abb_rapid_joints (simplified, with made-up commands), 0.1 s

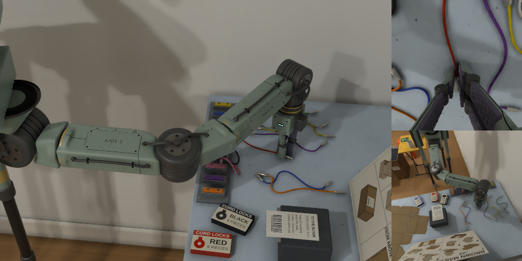R joints 19 86 -75 59 79 -100 80, 878 107 17, 0 0 -100, 66 75 0, 7. Torso joints 601. Base. Camera 524 -974 1015, 8 76 -64, 99 -10 0
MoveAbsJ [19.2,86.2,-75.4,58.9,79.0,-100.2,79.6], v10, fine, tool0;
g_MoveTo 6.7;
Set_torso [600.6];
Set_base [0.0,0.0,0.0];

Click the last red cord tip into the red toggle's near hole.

MoveAbsJ [19.8,87.0,-75.0,61.2,78.8,-101.0,79.0], v100, fine, tool0;
g_MoveTo 0.0;
